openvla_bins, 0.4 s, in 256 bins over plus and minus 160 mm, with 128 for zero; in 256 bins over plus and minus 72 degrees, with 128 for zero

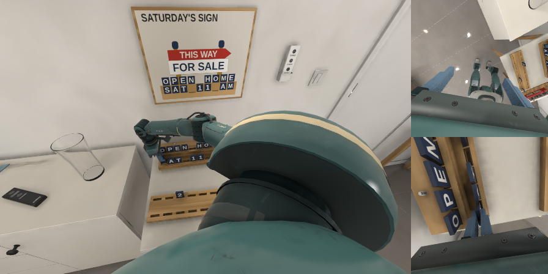R -235 113 755, 17 73 66, 17 64 -75, 7. L -387 106 42, 0 77 64, 53 -55 65, 110. Base. Head -58 40. Camera 649, 0 -77 -64

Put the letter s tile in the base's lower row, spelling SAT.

129 132 131 128 127 129 0 128 128 128 128 128 128 255 128 128 128 128 128
